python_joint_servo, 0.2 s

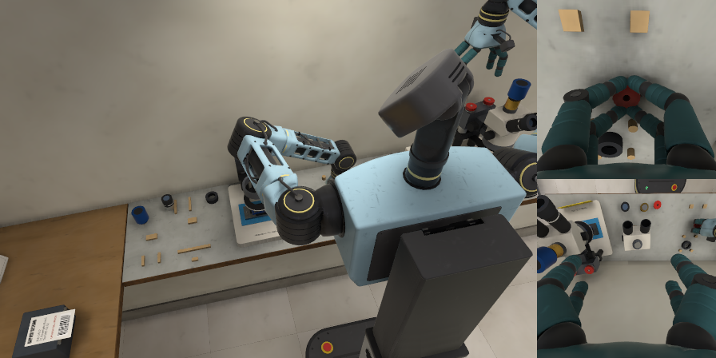R joints 147 62 -110 101 123 -115 -48, 381 -305 1290, 0 0 -100, 0 100 0, 101, tips 18 -59 131, 19 59 131, -19 59 131, -19 -59 131. L joints 91 18 -120 106 82 -61 -1, 374 35 865, 0 0 -100, 0 100 0, 0, tips 19 8 129, 19 -6 129, -19 -5 128, -19 5 129. Torso joints 757. Base. Camera -395 339 1875, 68 -7 -73, -19 -98 -8
right.servo_j([2.570, 1.074, -1.924, 1.757, 2.140, -2.010, -0.843])
right.gripper.move(0.101)
right.move_thumb(0.018, -0.059, 0.131)
right.move_index(0.019, 0.059, 0.131)
right.move_middle(-0.019, 0.059, 0.131)
right.move_ring(-0.019, -0.059, 0.131)
left.servo_j([1.594, 0.319, -2.100, 1.841, 1.440, -1.067, -0.018])
left.gripper.move(0.000)
left.move_thumb(0.019, 0.008, 0.129)
left.move_index(0.019, -0.006, 0.129)
left.move_middle(-0.019, -0.005, 0.128)
left.move_ring(-0.019, 0.005, 0.129)
torso.move(0.757)
base.move(0.000, 0.000, 0.000)

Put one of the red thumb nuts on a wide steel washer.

right.move_thumb(0.018, -0.060, 0.131)
right.move_index(0.019, 0.058, 0.131)
right.move_ring(-0.019, -0.059, 0.132)
left.move_thumb(0.018, 0.008, 0.129)
left.move_index(0.019, -0.005, 0.129)
left.move_middle(-0.019, -0.006, 0.128)
left.move_ring(-0.019, 0.005, 0.130)
